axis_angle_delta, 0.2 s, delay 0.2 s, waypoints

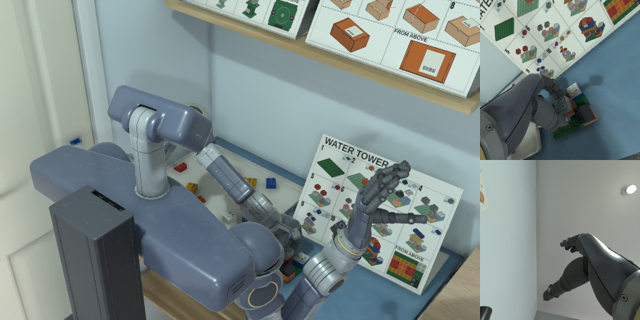R 294 -416 530, 53 -74 42, -13 41 90, 96, tips 15 -12 123, 21 106 124, 4 106 125, -13 107 122, -28 104 102. L 434 -53 63, 0 0 -100, -100 2 0, 38, tips 15 -20 124, 24 -73 126, 6 -73 126, -10 -41 62, -22 -40 55. Base. Camera -584 -744 1229, 62 53 -58, 65 -76 1

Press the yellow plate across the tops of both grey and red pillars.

right position: 0.0 0.0 0.0; thumb: 0.0 0.0 0.0; index: 0.0 0.0 0.0; ring: 0.0 0.0 0.0
left position: 0.0 0.0 1.5; rotation: 0.00 -0.47 0.88 0.1; gripper: 3.8; thumb: 0.0 0.0 0.0; index: -0.1 0.0 0.0; middle: 0.0 0.0 -0.1; ring: 0.0 0.0 0.4; little: 0.1 0.0 0.4
base: 0.0 0.0 0.0
